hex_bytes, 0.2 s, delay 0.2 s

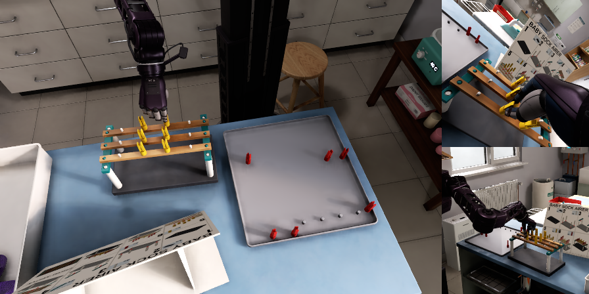R -164 625 489, -2 100 -1, 6 0 -100, 0, tips 13 28 105, 14 44 106, 6 38 54, -8 35 49, -18 34 44. Base. Camera 809, -2 84 53, 100 3 0

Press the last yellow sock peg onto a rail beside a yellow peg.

8007FD834800800800FFF800800800800800800800800800800800800800800800800800800
